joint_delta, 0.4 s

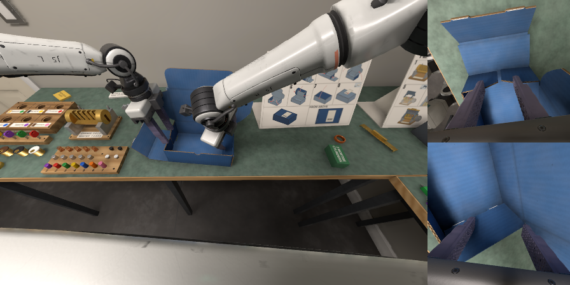R joints 116 -3 -125 99 -94 68 -144, 490 -23 924, 45 -22 -86, 77 -39 50, 88. L joints 112 45 -123 99 -69 64 -47, 478 201 930, 1 -18 -98, 100 -3 1, 54. Torso joints 370. Base. Head 4 53. Camera 143 5 1331, 60 4 -80, 7 -100 0

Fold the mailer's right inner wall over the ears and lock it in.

R503541478561427440447500 L495498497499498498501501 B500500500 E500499
